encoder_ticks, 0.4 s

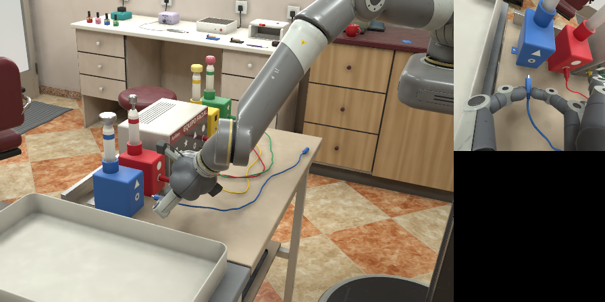R joints -57 73 4 65 130 -59 22, 592 530 68, 66 -18 -73, 5 -96 29, 6, tips 0 -17 158, 30 115 165, 0 12 160, -30 114 166. Torso joints 866. Camera 77 1376 651, 36 -83 -42, -91 -42 5
1403,2874,2094,2783,3531,1373,2295,6,0,-17,158,30,115,165,0,12,160,-30,114,166,866

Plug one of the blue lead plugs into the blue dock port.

1412,2975,2112,2610,3619,1234,2246,0,0,-7,152,30,106,171,0,-5,150,-30,105,171,866
